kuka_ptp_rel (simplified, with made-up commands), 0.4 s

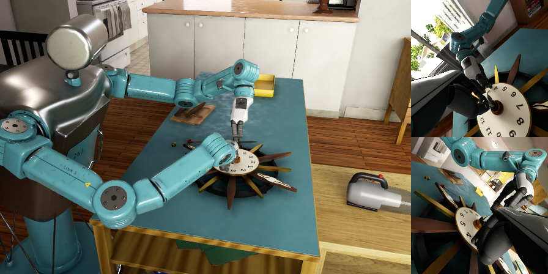R joints 92 15 -59 74 91 -58 -35, 656 56 57, 6 31 -95, 17 93 32, 0, tips 21 44 80, 19 38 120, 6 43 74. L joints 98 20 -39 67 84 -98 -46, 668 121 123, 0 0 -100, -8 100 0, 5, tips 17 -34 124, 15 -63 125, 6 -45 62. Torso joints 50. Base. Camera 772 -872 655, -18 87 -47, 98 21 1

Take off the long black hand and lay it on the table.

R: PTP_REL {A1 0.01, A2 -0.04, A3 0.00, A4 -0.08, A5 0.01, A6 -0.01, A7 -0.04}
R: SET_index({index_x -0.6, index_y 1.3, index_z 0.8})
L: PTP_REL {A1 -0.82, A2 6.93, A3 2.77, A4 2.80, A5 -2.45, A6 1.30, A7 7.50}
L: GRIP(0.0)
L: SET_thumb({thumb_x -0.5, thumb_y 5.2, thumb_z 0.9})
L: SET_index({index_x -0.6, index_y -5.3, index_z 1.4})
